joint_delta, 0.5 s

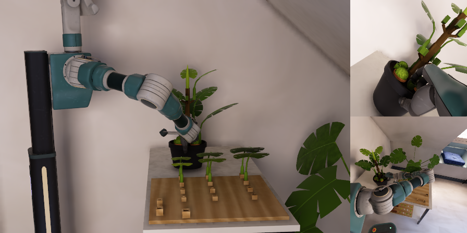R joints 78 59 -117 100 14 21 52, 497 -94 106, 19 46 -87, 35 79 50, 18, tips 20 28 123, 15 77 123, 7 45 63, -10 43 56, -22 42 51. Torso joints 737. Base. Camera -195 -1810 594, 34 92 -19, 93 -35 -2

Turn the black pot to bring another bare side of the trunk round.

R558377433279424769573485t503548470i510445472m500500500r500500500l500500500 B500500500
